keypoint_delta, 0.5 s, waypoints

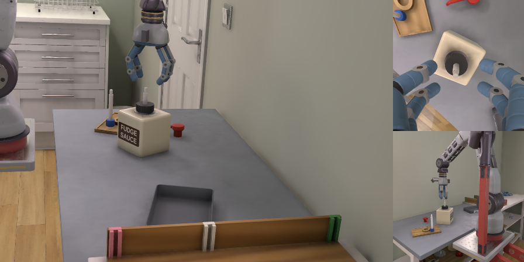R -100 389 1552, 1 100 1, 95 0 -32, 56, tips 18 -36 146, 18 36 147, -18 36 147, -18 -36 147. Camera 600, 2 33 94, 100 -7 0

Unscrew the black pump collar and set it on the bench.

R491537491513500515486501481i500500500m500500500r500500500
